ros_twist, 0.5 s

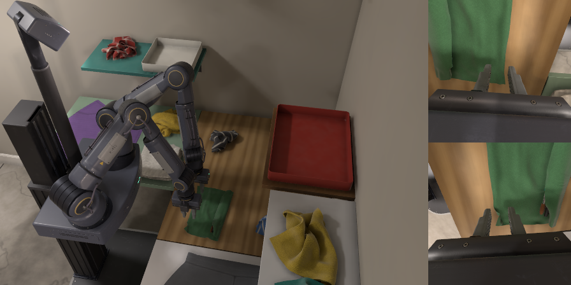R 396 -1 802, 3 -1 -100, 100 -6 3, 30. L 403 134 802, 3 0 -100, -100 6 -3, 30. Base. Camera 681 -927 2154, -13 70 -70, 99 16 -2

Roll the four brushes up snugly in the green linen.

right_twist: {linear: {x: -0.004, y: 0.001, z: -0.012}, angular: {x: 0.00, y: 0.00, z: 0.00}}
right_gripper: {position: 0.027}
left_twist: {linear: {x: -0.004, y: -0.001, z: -0.013}, angular: {x: 0.01, y: 0.00, z: 0.00}}
left_gripper: {position: 0.027}
cmd_vel: {linear: {x: 0.000, y: 0.000}, angular: {z: 0.000}}
